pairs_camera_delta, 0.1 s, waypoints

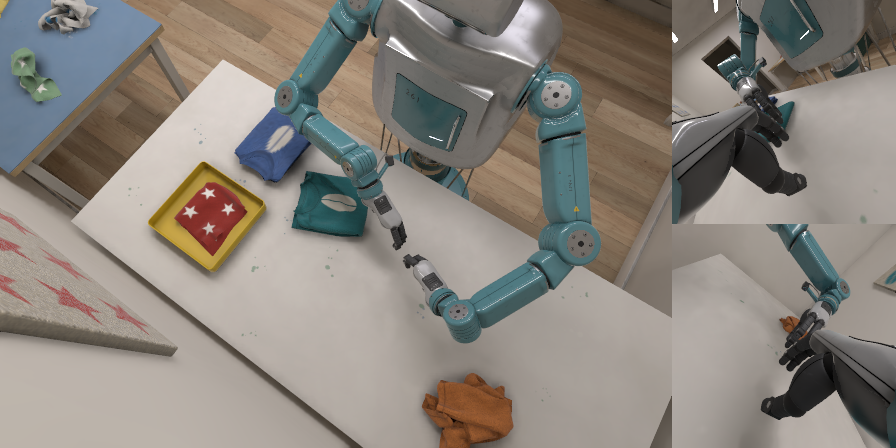R 147 23 1158, 16 53 83, 46 70 -54, 57, tips 15 11 124, 21 82 125, 4 83 125. L 213 133 1114, -7 14 99, 48 87 -8, 57, tips 15 -11 124, 21 -82 125, 4 -83 125. Base. Camera 1196, -5 -34 -94

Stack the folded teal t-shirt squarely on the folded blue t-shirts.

R: position x=+0 y=-1 z=+0 rotation rx=+0.1 ry=-0.1 rz=-0.2 grip=-1 thumb thumb_x=+0 thumb_y=+0 thumb_z=+0 index index_x=+0 index_y=-1 index_z=+0 middle middle_x=+0 middle_y=+0 middle_z=+0 | L: position x=-1 y=+0 z=+0 rotation rx=-0.2 ry=+0.1 rz=-0.2 grip=+1 thumb thumb_x=+0 thumb_y=+0 thumb_z=+0 index index_x=+0 index_y=+1 index_z=+0 middle middle_x=+0 middle_y=+0 middle_z=+0 | base forward=-6 left=+8 turn_left=-6.8
